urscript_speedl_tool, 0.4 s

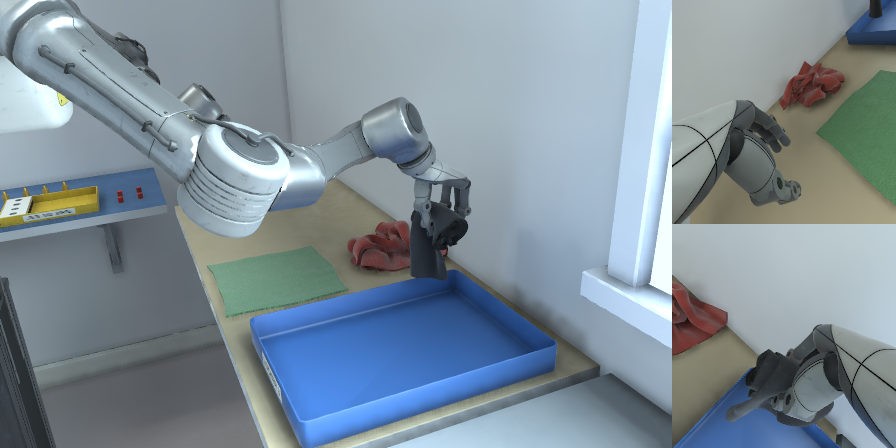R 161 404 975, 0 100 1, 85 0 53, 11, tips 16 32 134, 26 57 136, 7 61 135, -11 55 132. L -218 418 1332, 1 100 1, -99 1 -14, 50, tips 13 -17 134, 25 -84 135, 6 -84 136, -11 -84 131. Base. Camera 571, -2 37 93, 100 6 0

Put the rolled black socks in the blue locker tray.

speedl(in_tool([-0.001, 0.000, 0.000, 0.00, 0.00, 0.00]), a=5) # right
rq_move(254) # right
set_thumb([0.000, 0.000, 0.000]) # right
set_index([0.000, 0.000, 0.000]) # right
set_middle([0.000, 0.000, 0.000]) # right
set_ring([0.000, 0.000, 0.000]) # right
speedl(in_tool([0.001, 0.000, 0.000, 0.00, 0.00, 0.00]), a=5) # left
rq_move(132) # left
set_thumb([0.000, 0.000, 0.000]) # left
set_index([0.000, 0.000, 0.000]) # left
set_middle([0.000, 0.000, 0.000]) # left
set_ring([0.000, 0.000, 0.000]) # left
set_base([-0.017, -0.182, 0.000])
